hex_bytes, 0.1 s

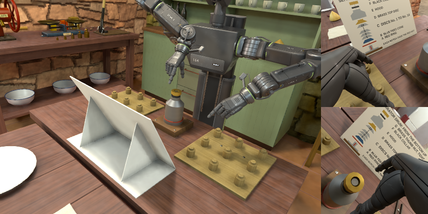R 92 355 996, -1 100 0, -56 -1 -83, 64, tips 19 -16 101, 13 85 105, 5 36 62, -8 33 56, -18 33 50. L 260 426 835, -33 84 42, 79 0 61, 59, tips 13 9 104, 12 -88 104, 5 -37 62, -8 -34 55, -18 -33 50. Base. Camera 1346, 3 45 89, 100 -8 0

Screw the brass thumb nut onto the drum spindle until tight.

7E77F27F380080080052880080080080080080080080080080080080080080080080080080080080080045E8008008008008008008008008008008008008008008008047FD7FF
